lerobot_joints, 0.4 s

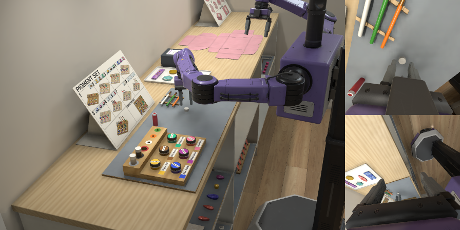R joints 137 89 69 105 71 133 69, 401 -393 236, 2 39 -92, -100 6 0, 94. L joints 91 29 88 84 -55 -108 28, 554 108 55, 0 0 -100, -87 -49 0, 34. Torso joints 673. Base. Camera -206 1497 885, 45 -75 -49, -87 -49 -6
{"right_j1.pos": 137.2, "right_j2.pos": 89.4, "right_j3.pos": 68.8, "right_j4.pos": 105.1, "right_j5.pos": 70.7, "right_j6.pos": 133.1, "right_j7.pos": 69.4, "right_grip.pos": 100, "left_j1.pos": 91.0, "left_j2.pos": 29.4, "left_j3.pos": 87.8, "left_j4.pos": 84.0, "left_j5.pos": -54.6, "left_j6.pos": -107.6, "left_j7.pos": 28.0, "left_grip.pos": 36, "t1.pos": 673.2, "forward.pos": 0.0, "left.pos": 0.0, "turn_left.pos": 0.0}

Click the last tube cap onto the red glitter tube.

{"right_j1.pos": 137.2, "right_j2.pos": 89.4, "right_j3.pos": 68.8, "right_j4.pos": 105.1, "right_j5.pos": 70.7, "right_j6.pos": 133.1, "right_j7.pos": 69.4, "right_grip.pos": 100, "left_j1.pos": 89.4, "left_j2.pos": 29.5, "left_j3.pos": 87.1, "left_j4.pos": 84.0, "left_j5.pos": -57.0, "left_j6.pos": -105.3, "left_j7.pos": 26.8, "left_grip.pos": 36, "t1.pos": 673.2, "forward.pos": 0.0, "left.pos": 0.0, "turn_left.pos": 0.0}
